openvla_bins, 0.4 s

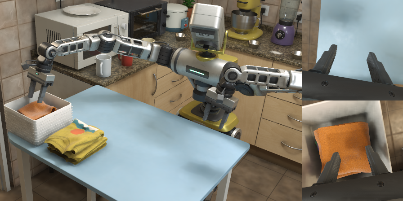R -489 -13 1632, -31 93 22, -80 -38 47, 50. L 236 80 1465, -24 86 44, -80 -44 42, 60. Base. Camera 906, 6 -89 -46

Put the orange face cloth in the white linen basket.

151 83 120 120 128 126 140 128 128 128 128 128 128 138 128 128 128
